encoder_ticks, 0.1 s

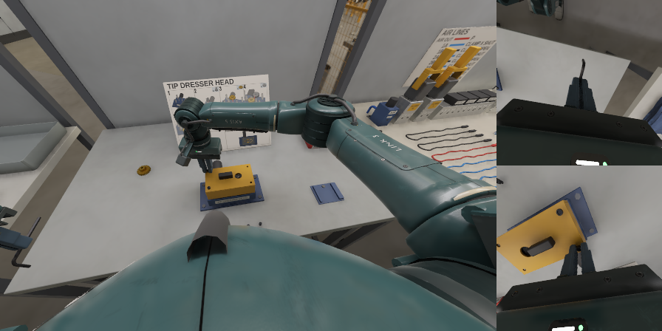R joints 80 1 -91 72 -99 86 -97, 473 61 966, 0 0 -100, 21 98 0, 9. L joints 91 103 -89 129 -89 91 -154, 277 422 1048, 0 0 -100, -1 100 0, 4. Torso joints 476. Base. Head -10 50. Camera 105 -13 1399, 63 -11 -77, -17 -99 0
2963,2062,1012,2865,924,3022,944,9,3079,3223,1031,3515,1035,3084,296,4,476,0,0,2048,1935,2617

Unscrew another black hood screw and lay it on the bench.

2975,2063,999,2868,941,3014,595,0,3079,3224,1031,3517,1035,3085,296,0,476,0,0,2048,1934,2616
